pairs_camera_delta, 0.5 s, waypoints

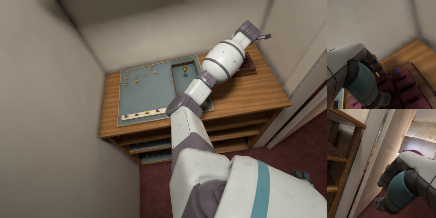R 629 342 828, 32 -5 95, 47 -86 -20, 30, tips 21 33 154, 30 83 155, 6 83 154. L 419 -319 981, 18 50 85, 7 85 -52, 43, tips 22 -25 153, 30 -88 155, 5 -88 154. Base. Camera 1604, -18 -52 -83

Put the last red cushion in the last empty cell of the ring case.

R: position x=+0 y=-1 z=+0 grip=+1 thumb thumb_x=+0 thumb_y=+0 thumb_z=+0 index index_x=+0 index_y=-1 index_z=+0 middle middle_x=+0 middle_y=+0 middle_z=+0 | L: position x=+2 y=+5 z=+8 grip=-15 thumb thumb_x=+1 thumb_y=-18 thumb_z=-3 index index_x=+0 index_y=+11 index_z=-2 middle middle_x=+0 middle_y=+7 middle_z=-2 | base forward=+0 left=+0 turn_left=+0.0
